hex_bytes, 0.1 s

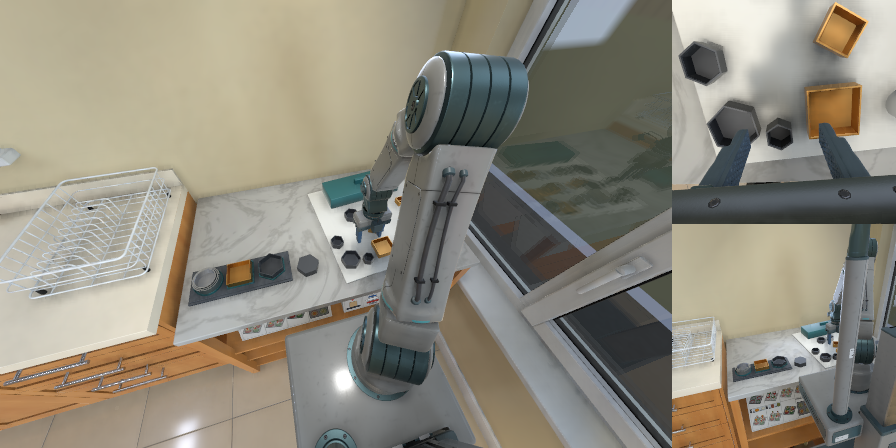R 114 623 459, 1 100 1, 95 -1 33, 65. Base. Head -15 51. Camera 735, 0 77 64, 100 0 0

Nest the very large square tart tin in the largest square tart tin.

7F983B80180080080069C800800800800800
